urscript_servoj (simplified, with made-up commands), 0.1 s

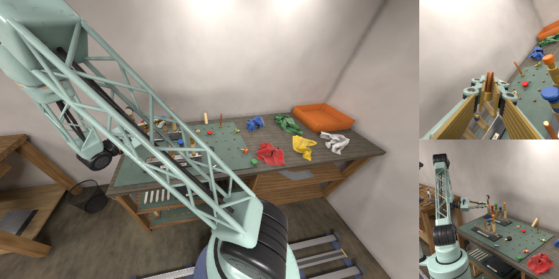R joints -19 43 124 -85 85 -151, 709 -118 313, 27 -96 -11, -74 -13 -66, 13. Torso joints 149. Base. Head -45 41. Camera 39 150 766, 53 -53 -66, -71 -70 0
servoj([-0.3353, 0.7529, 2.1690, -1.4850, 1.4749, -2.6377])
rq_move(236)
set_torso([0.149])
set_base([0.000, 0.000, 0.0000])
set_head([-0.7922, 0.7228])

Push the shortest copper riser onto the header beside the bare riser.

servoj([-0.3687, 0.7919, 2.2198, -1.5335, 1.5110, -2.6803])
rq_move(254)
set_base([0.000, 0.000, 0.0002])
